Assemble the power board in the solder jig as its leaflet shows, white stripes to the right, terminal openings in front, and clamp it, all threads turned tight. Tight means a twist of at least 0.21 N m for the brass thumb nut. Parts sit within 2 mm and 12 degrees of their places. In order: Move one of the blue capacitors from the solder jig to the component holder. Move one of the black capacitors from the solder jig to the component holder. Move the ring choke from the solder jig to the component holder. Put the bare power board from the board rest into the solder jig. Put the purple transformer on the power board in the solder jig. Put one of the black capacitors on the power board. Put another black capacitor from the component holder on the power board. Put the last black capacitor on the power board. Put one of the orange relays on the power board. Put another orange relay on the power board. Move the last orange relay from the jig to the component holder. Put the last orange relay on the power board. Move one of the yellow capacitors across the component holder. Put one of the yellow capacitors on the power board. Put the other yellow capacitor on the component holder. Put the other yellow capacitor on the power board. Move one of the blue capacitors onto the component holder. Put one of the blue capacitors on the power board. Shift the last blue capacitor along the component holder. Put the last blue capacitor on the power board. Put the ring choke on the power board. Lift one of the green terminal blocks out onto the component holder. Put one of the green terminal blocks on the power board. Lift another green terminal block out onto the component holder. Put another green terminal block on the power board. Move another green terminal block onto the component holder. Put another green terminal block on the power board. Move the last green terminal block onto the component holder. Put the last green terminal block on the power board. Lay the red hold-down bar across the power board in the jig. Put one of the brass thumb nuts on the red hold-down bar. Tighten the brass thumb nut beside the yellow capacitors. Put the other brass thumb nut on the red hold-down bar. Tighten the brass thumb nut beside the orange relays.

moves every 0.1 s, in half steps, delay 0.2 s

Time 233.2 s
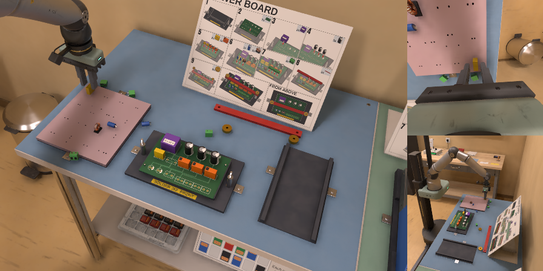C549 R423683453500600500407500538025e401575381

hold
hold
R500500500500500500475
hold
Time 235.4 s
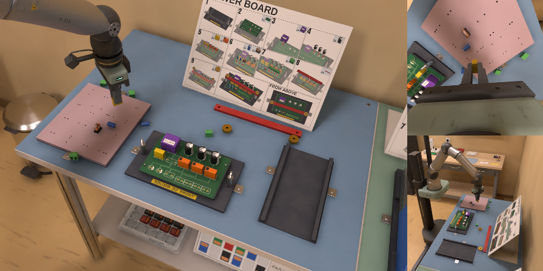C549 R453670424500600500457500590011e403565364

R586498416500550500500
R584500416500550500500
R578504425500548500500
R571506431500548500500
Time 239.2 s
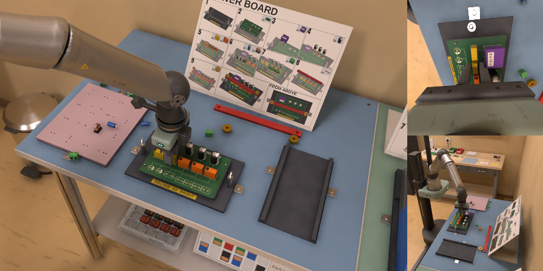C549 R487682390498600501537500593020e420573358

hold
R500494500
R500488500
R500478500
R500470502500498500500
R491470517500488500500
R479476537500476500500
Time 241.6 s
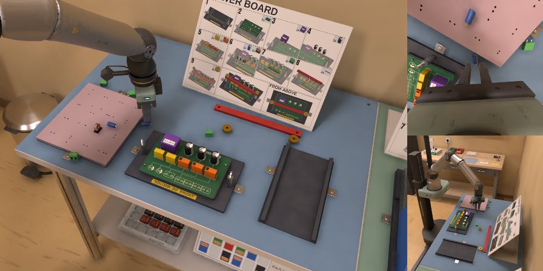C549 R468682425501600498477503597020e413577372

R498524498506498500500
R498528500e516510495
R500524498e514510497
R502514498e506506502
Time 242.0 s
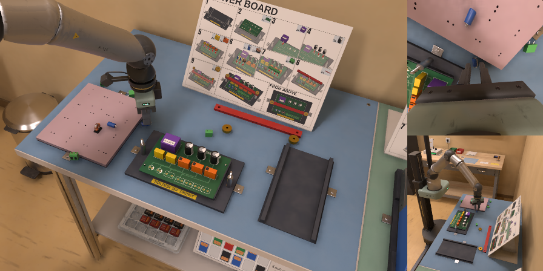C549 R468686425500600501477499597020e414577371

hold
hold
R498500500500500502480
hold
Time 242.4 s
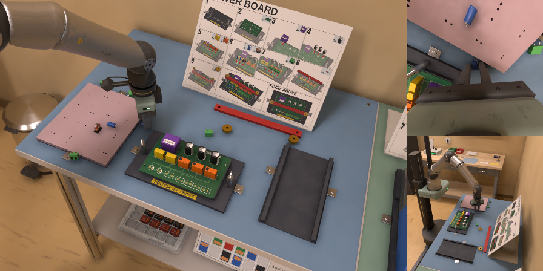C549 R468689425500600501477499597020e416578371

hold
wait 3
R502494500
R500488500500502500500
R500478500500504498500
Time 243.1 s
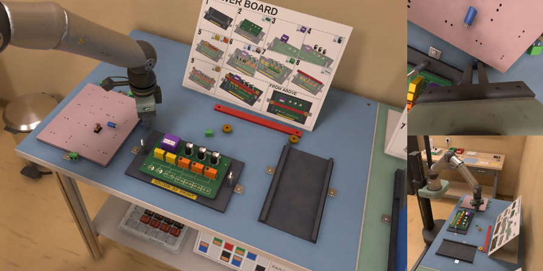C549 R468689425499600501477499597012e416578371

R496470502500512498500
R483466509502536498500
R471470516504560498500
R460478521504574498500
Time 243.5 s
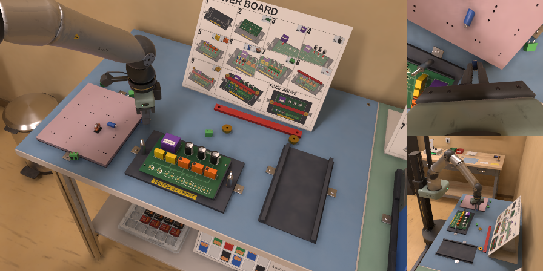C549 R467684425501600502485498599012e412575371

R454490523504578498500
R452500525506578496500
R454506523508576497500
R465512517508566499500
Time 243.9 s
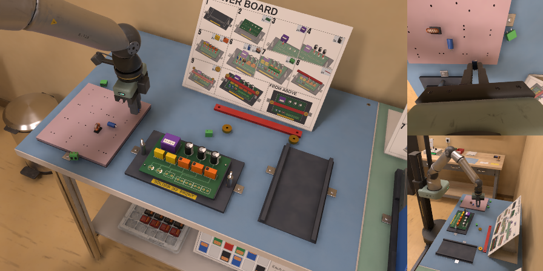C549 R458680430504600504540495591012e401571375

R475518510506552500500
R488518505502532500500
R496514504502514500500
hold
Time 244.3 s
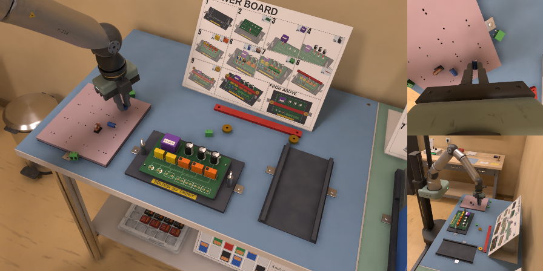C549 R451683433507600506576490564012e395570379

R500502500500500500500
hold
hold
hold
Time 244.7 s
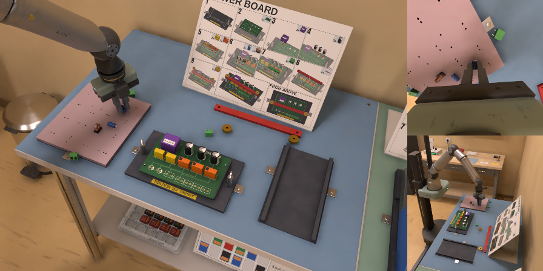C549 R451684434508599507578490561012e395571379

R500502498
R500506498
R500506498502502498500
R500506500
hold
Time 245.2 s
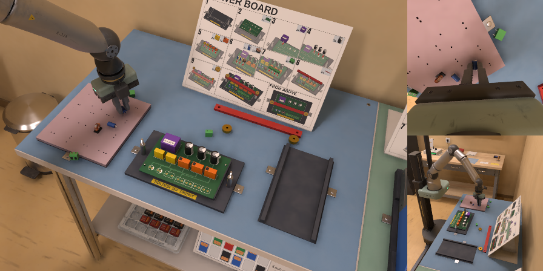C549 R451685433508599507579489561012e395571379

R500502500500500500510
R500500500500500500509
hold
hold
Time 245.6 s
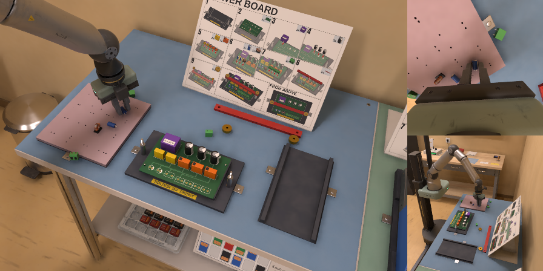C549 R451686433509599507579489561021e395571380

hold
hold
R500496498
R500490498
R498482498498500500500
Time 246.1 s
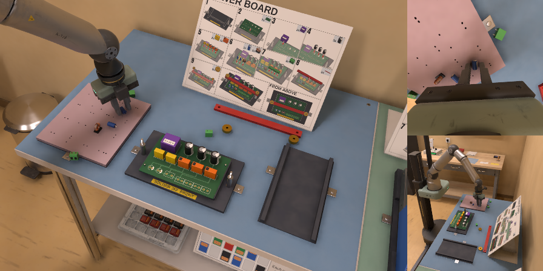C549 R451686433509599507579489561021e395571379

R498474500494500498500
R498464502486500493500
R498458502473500488500
R500468504455502479500
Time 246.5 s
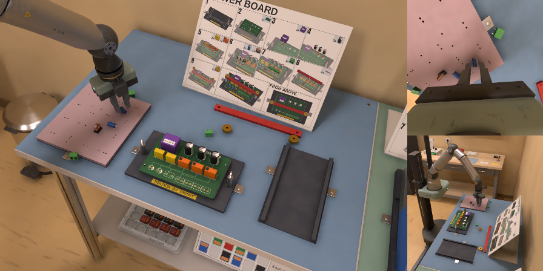C549 R451681433510599504579490561021e391569380

R500484506446502472505
R498502506452502474500
R498516502465502481500
R502518500481502491500
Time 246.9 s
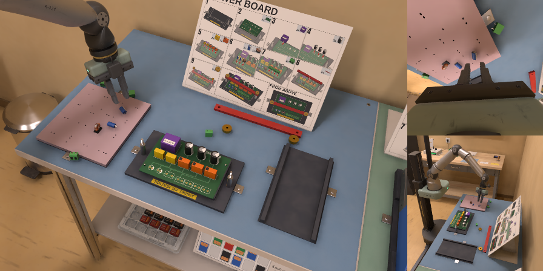C549 R450675434525593472578497562026e381578393

R500514500492500497500
hold
hold
R500502502
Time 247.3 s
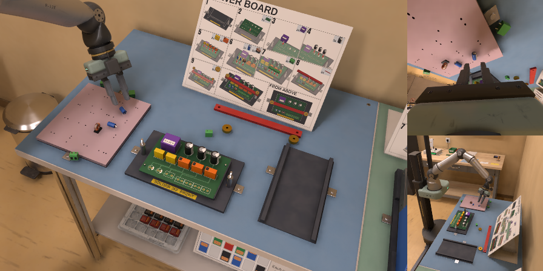C549 R450678434530587461579500562026e380583398

hold
R500500500
hold
hold
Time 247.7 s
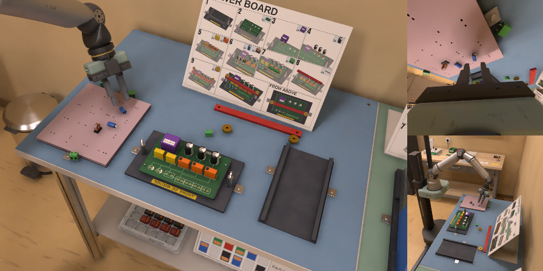C549 R450678434531587461579500562026e380584398

hold
R500508500500502498500e506502500
R500516498
R500526498
R500530500500502500500
R500524500
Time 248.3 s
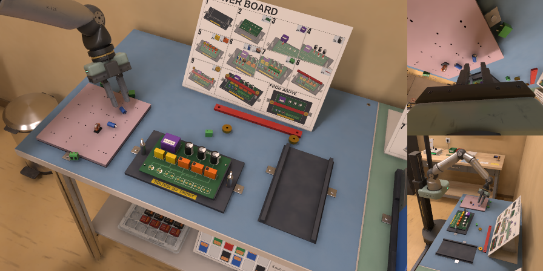C549 R450681434531586460579500561026e381585398

R500514500
hold
hold
R500500500500500500474
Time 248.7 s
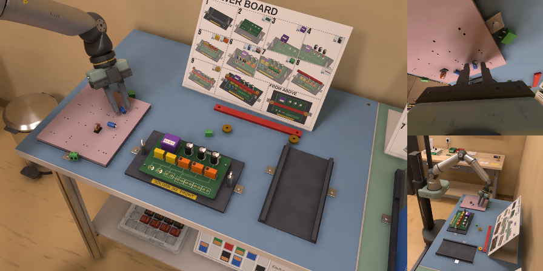C549 R450685434531586460580500560026e381587400

hold
hold
hold
hold
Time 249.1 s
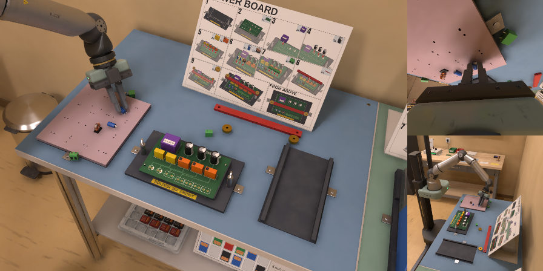C549 R450685434530586460580500560012e381587400

hold
R500494500
R500488498502500500500
R502478498506502498500
R504470496510502499500
R505458488518504501500
R512444479528508502500
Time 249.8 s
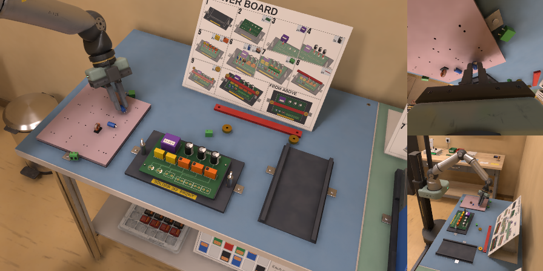C549 R450682434531587462580498560012e381584398

R523434460542514503500
R534434442554518506500
R541446427560520508500
R544462425559518510500
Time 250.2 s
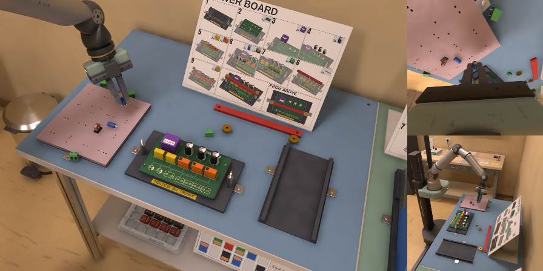C549 R454669427527595484585484551012e382565379

R539476433551516510500
R534486442543514509500
R530494450539512511500
R530498452535512511500
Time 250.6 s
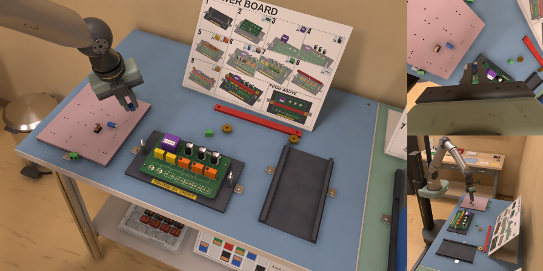C549 R462662413521596518591474532012e388556359

R527502454533510510500
R525506454535510513500
R530512448539510515500
R534520444543510517500
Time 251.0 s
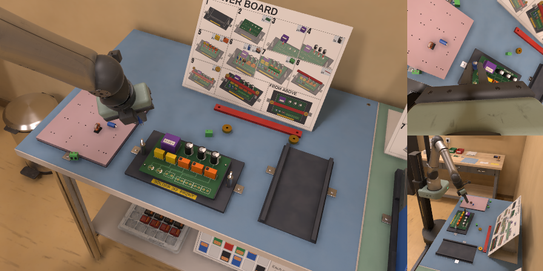C549 R469662401516588545596475514012e397554343

R536532442547512521500
R536544440550512524500
R530550452547508519500
R520550467535506515500
